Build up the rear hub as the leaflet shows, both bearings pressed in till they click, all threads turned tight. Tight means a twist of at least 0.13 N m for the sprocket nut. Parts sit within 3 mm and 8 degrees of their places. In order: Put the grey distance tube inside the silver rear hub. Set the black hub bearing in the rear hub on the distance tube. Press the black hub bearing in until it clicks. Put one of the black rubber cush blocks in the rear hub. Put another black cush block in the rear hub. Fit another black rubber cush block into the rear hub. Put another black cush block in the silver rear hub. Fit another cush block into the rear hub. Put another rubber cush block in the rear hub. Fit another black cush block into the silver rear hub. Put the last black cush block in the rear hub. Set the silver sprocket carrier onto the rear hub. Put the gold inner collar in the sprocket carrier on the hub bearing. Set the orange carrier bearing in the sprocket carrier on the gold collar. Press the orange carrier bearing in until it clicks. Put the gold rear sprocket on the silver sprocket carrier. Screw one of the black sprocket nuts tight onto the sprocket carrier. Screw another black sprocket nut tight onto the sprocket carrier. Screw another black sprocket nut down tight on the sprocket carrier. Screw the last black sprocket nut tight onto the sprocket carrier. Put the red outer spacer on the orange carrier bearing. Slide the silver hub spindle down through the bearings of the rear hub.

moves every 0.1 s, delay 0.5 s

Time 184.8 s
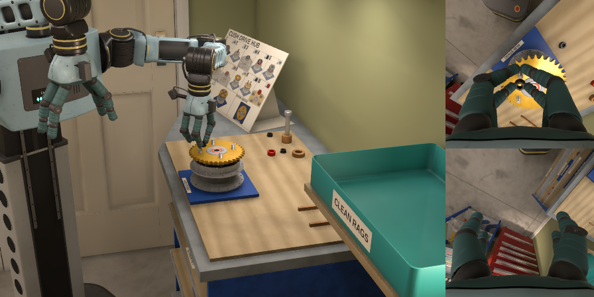C524 R430601512500600500572500569112t519434631i519566631m481566631r481434631e363566546 L483655614494600503547500588000t519507629i519494628m481487631r481515631e490614687

L493502504t500496498i500505498m500510496r500489496
L493502504t500492496i500511495m500516493r500484493
L495503503t500492497i500511495
L497504502t500498499i500504498m500511496r500490496
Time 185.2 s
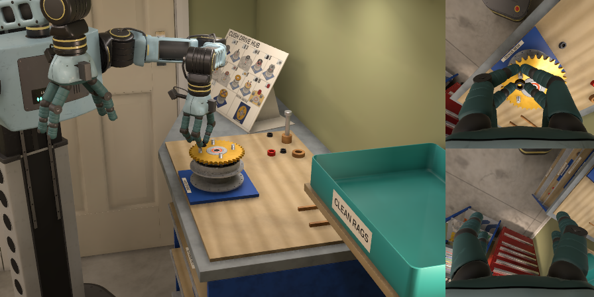C524 R430601512500600500572500569112t519434631i519566631m481566631r481434631e363566546 L482655614494600503547500588000t519509630i519492629m481486631r481516631e490614687

L498507501t500503501i500497501m500504499r500497499
L498509501
L498508500
L499505501500501500500t500498500i500502500m500507498r500493498
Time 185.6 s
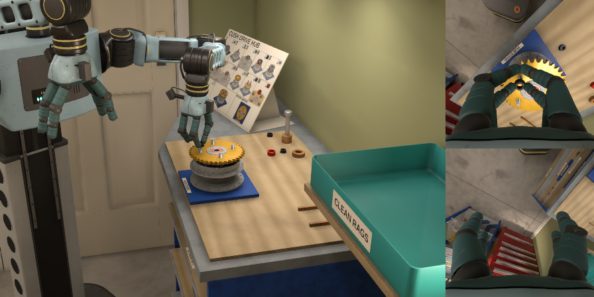C524 R430601512500600500572500569112t519434631i519566631m481566631r481434631e363566546 L481656615494600503547500588000t519506628i519495628m481486630r481514631e490615688

L499502501500508500500t500494498i500508497m500513495r500487495
L500501503500518500500t500492497i500511495m500516493r500484493
L502500504500535500500
L505500506500551500500t500501500i500499500m500505498r500494498
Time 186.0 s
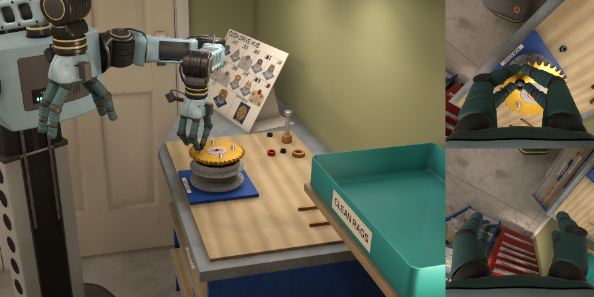C524 R430602512500600500572500569112t519434631i519566631m481566631r481434631e363566546 L480659615494600503547500588000t519509629i519492629m481486631r481515631e490615689

L508500506500565500500t500503501i500497501m500503499r500496499
L509500505500573500500
L511500503500578500500e500498499
L511500501500580500500t500496499i500505498m500510496r500490496e500497499
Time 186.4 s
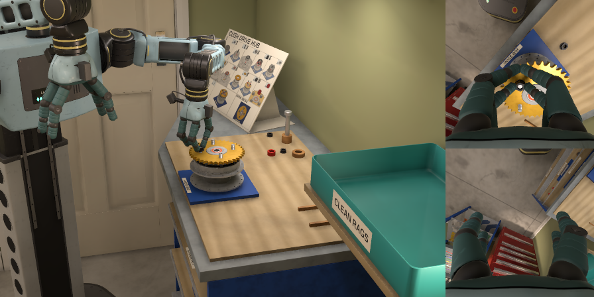C524 R430601512500600500572500569112t519434631i519566631m481566631r481434631e363566546 L481659616495600504560500580000t519506629i519495628m481487631r481515631e490616689

L511500499500581500500t500492497i500511495m500516493r500484493e500497499
L511500496500582500500t500492497i500511495e501497498
L510500494500582500500t500497499i500504498m500511496r500490496
L508500492500582499500t500502501i500497501m500504499r500497499
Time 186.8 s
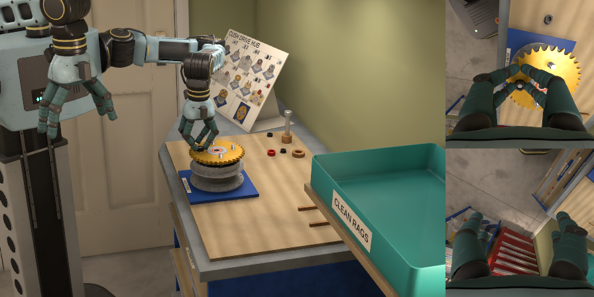C524 R430601513500600500572500569112t519434631i519566631m481566631r481434631e363566546 L484659617498600506598500519001t519509630i519492629m481486631r481515631e490616689

L506499490499581499500t500503501
L504500489499581499500
L501500488499581500500t500499499i500502499m500508497r500493498
L498500488499582500500t500494497i500508496m500514494r500487495
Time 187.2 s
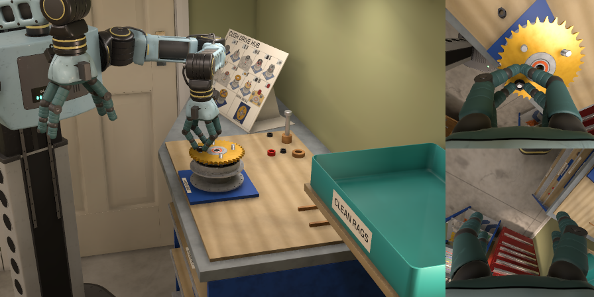C524 R430602512500600500572500569112t519434631i519566631m481566631r481434631e363566545 L487659616503600506578501437000t519506629i519494628m481486631r481514630e490614689

L496500488500582500500t500492496i500511495m500517493r500485494
L493500489499582500500t500493497
L491499491499581500500t500501501i500499501m500506498r500496499e501497498
Re502501500 L489499493499581500500t500503501i500497501m500504498r500497499
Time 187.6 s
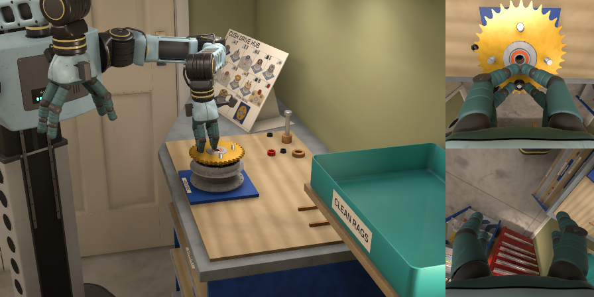C524 R430601512500600500572500569112t519434631i519566631m481566631r481434631e363566546 L489659613506600501502500400000t519509630i519492629m481485631r481515630e490615688

L488499495499581500500i500497501m500505499r500497499
L487500498499581500500
L487500501499581500500t500496499i500505498m500511496r500490496
L487500503500582500500t500491497i500512495m500517493r500484493
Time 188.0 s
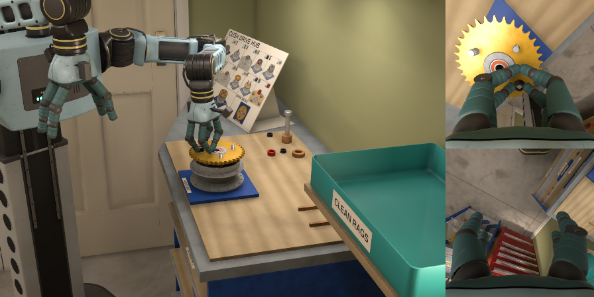C524 R430601513500600500572500569112t519434631i519566631m481566631r481434631e364566546 L488660609504600496425500434000t519507629i519494628m481485631r481514630e490615687

L488500506500582500500t500492497
L489500508500580501500t500498499i500504498m500511496r500489496
L491499509500574501500t500503501i500497501m500503499r500496499
L493499508500564501500
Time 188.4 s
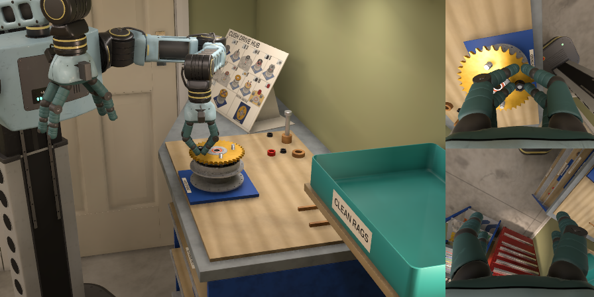C524 R430602513500600500572500569112t519434631i519566631m481566631r481434631e363566546 L484660608499600494401500515000t519509630i519492629m481485631r481515631e490614688

L496499506500544500500
Lt500498499i500502499m500508497r500492497
L498500502500510500500t500494497i500508496m500514494r500486494
Lt500492496i500511495m500516493r500484493
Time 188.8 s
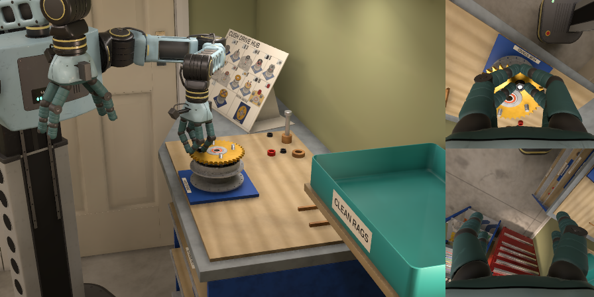C524 R430602512500600500572500569112t519434631i519566631m481566631r481434631e363566546 L481660610494600497446500584000t519507629i519494629m481486631r481515631e490614688

Lt500493497
Lt500501501i500499501m500505499r500495499
Lt500503501i500497501m500504499r500496499
Li500497501m500504499
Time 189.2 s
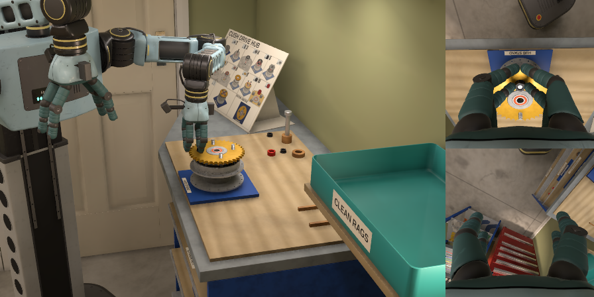C524 R430601512500600500572500569112t519434631i519566631m481566631r481434631e363566546 L480660612493600499481500598000t519507629i519494628m481486630r481515631e490614688

L499500499500494500500t500503501i500496501m500503499r500497499
L499500498500486500500t500507502i500492502m500499500r500501500
L501500496500471500500t500511501i500489502m500495500r500504500
L502500494500454500500i500490501m500495500r500504500
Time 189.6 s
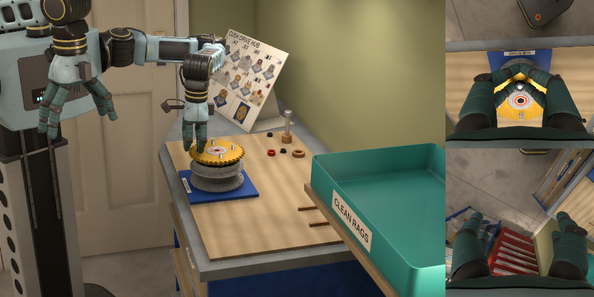C524 R430601512500600500572500569112t519434631i519566631m481566631r481434631e363566546 L480660612493600499482500598000t519508629i519493629m481486631r481515631e490614688

L505500492500439500500m500495500r500504500
L507499492500429500500t500502500i500497500m500498500r500502500
L509499494500423499500m500499500e500499498
L510499496500421499500e500498498
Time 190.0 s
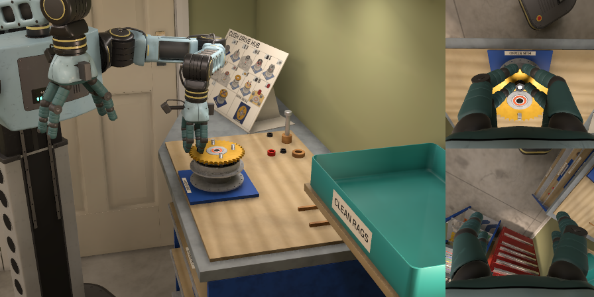C524 R430601512500600500572500569112t519434631i519566631m481566631r481434631e363566546 L480660611493600498470499595012t519515631i519486630m481484631r481517631e490615688

L510500499500420499500e500498499
L511500501500420500500e500500500
L510499503500419500500e500500500
L510499505500419499500e500500500
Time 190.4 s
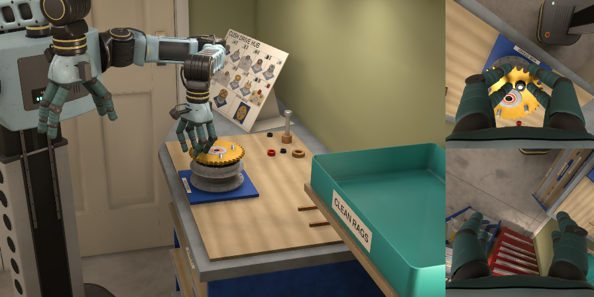C524 R430602512500600500572500569112t519434631i519566631m481566631r481434631e363566546 L483660609496600495416499554023t519520631i519480631m481480631r481520631e490615687

Re503504501 L508499507500419499500e500499500
L507500509500419499500
L505499511500419499500
L503499512500419500500
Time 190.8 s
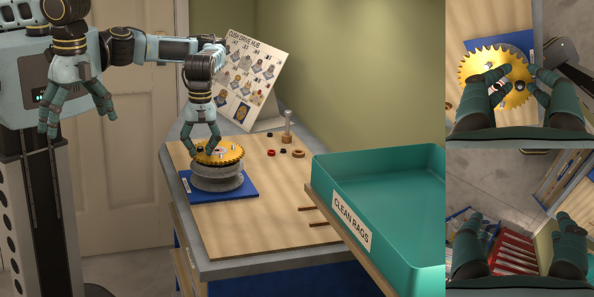C524 R430602512500600500572500569112t519434631i519566631m481566631r481434631e363566545 L486660608501600494404500471023t519520631i519480631m481480631r481520631e490614688

L500499512500420500500
L497499512501420500500
L494499511501420500500
L492499510501419500500
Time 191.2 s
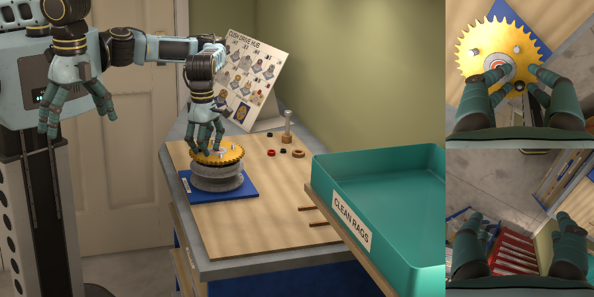C524 R430602512500600500572500569112t519434631i519566631m481566631r481434631e363566545 L489660611506600498460500408023t519520631i519480631m481480631r481520631e490614688

L490500508501419499500e500500499
L489500507501419499500e500500499
L487500505501419500500e500500498
L487500502501419500500e501500499
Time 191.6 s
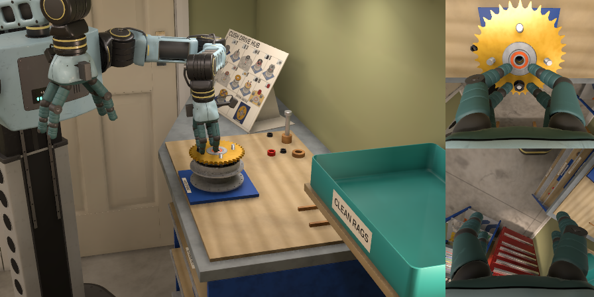C524 R430601512500600500572500569112t519434631i519566631m481566631r481434631e363566545 L489660615505600503543500410023t519520631i519480631m481480631r481520631e490615689

L487499499500419500500
L488499497500420500500
L489499495500425500500
L491499495500433500500
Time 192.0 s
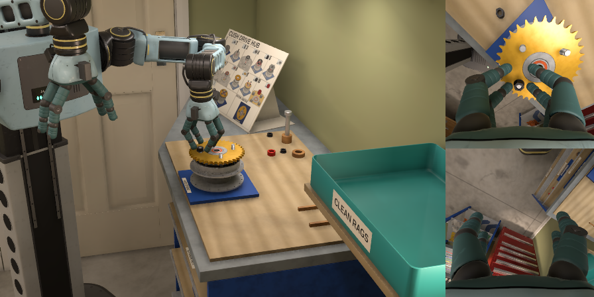C524 R430601512500600500572500569112t519434631i519566631m481566631r481434631e363566545 L486660617502600507597500475023t519520631i519480631m481480631r481520631e490615689

L493499496500451500500
L496499498500471500500
hold
hold
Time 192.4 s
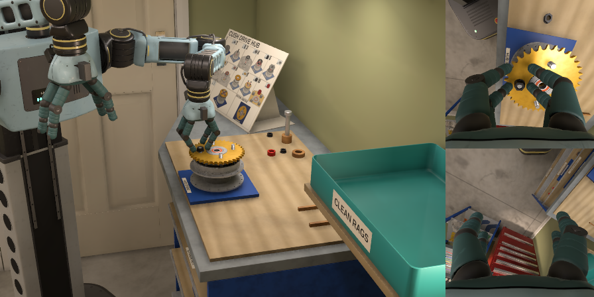C524 R430601512500600500572500569112t519434631i519566631m481566631r481434631e364567546 L482660616496600506583500556023t519520631i519480631m481480631r481520631e490615689

hold
hold
L499500500500501500500t500497500i500503500m500503500r500497500
L499500501500504500500t500496500i500504500m500505500r500495500
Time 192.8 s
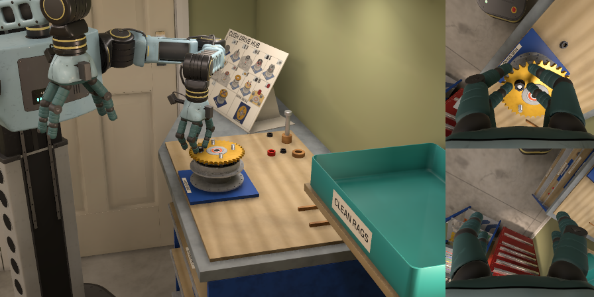C524 R430601512500600500572500569112t519434631i519566631m481566631r481434631e364567546 L481660615494600504552500585023t519520631i519480631m481480631r481520631e490616689

L500499502500513500500t500496500i500504500
L501499503500525500500t500496500i500504500m500505500r500495500
L503499505500541500500t500496500i500504500m500505500r500495500
L506500505500555500500t500496500i500504500m500501500r500499500
L508500505500566500500t500496500i500504500m500500499r500500499
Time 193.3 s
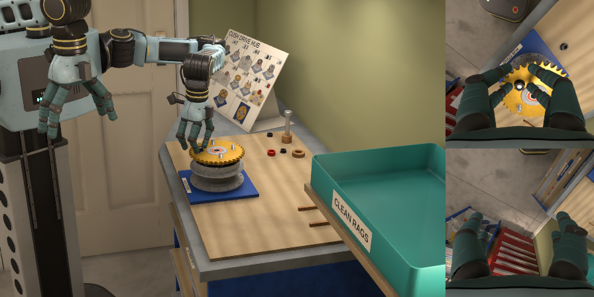C524 R430601512500600500572500569112t519434631i519566631m481566631r481434631e364567546 L481660615494600504552500586021t519519631i519481631m481481631r481519631e490616689

L509500504500573500500t500499499i500502499m500505498r500495498
L510499502500577500500t500497498i500506497m500511496r500489496
L510499501500579500500t500494497i500511495m500517494r500484494e500497499
L510499499500579500500t500492496i500512494m500519492r500483493e500496499
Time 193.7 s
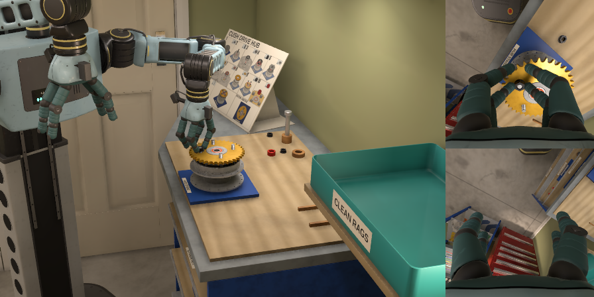C524 R430601512500600500572500569112t519434631i519566631m481566631r481434631e364567546 L482660616495600505574500567012t519514631i519486631m481485632r481515632e490616689

L510500496500579500500t500494498i500509496e501495498
L508500493500579500500t500499500i500503499m500514495r500488496
L507499491499579499500t500504502i500495502m500506498r500496499
L505499490499579500500
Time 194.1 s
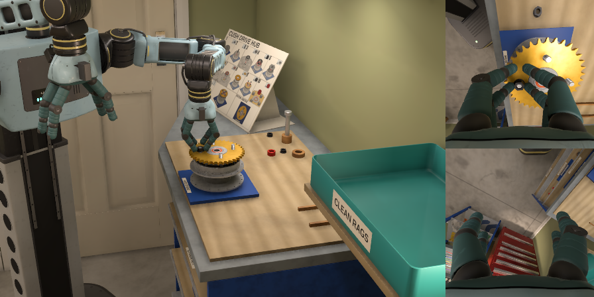C524 R430602512500600500572500569112t519434631i519566631m481566631r481434631e363567546 L485660617500600507600501497004t519510630i519491629m481484631r481514631e490616689

L503500489499580500500
L500500489499580500500t500498499i500503499m500512496r500490496
L497500489499580500500t500493497i500510496m500518493r500484493
L495500490499579500500
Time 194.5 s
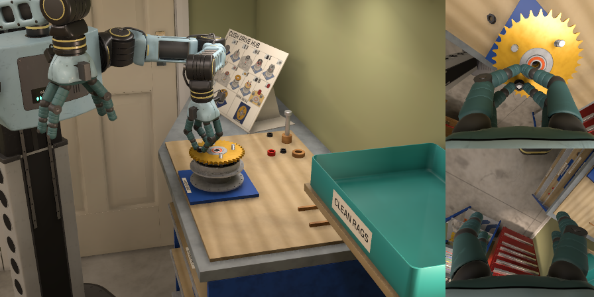C524 R430602512500600500572500569112t519434631i519566631m481566631r481434631e363567546 L488660615504600505564501423000t519508629i519495628m481485631r481513631e490614689

L493500491499579500500r500484493
L491500492499579500500t500502501i500498501m500509497r500493498e500499498
L490500494499579500500t500504501i500495502m500506498r500495498e500498498
L488500496499579500500t500503501e500498498
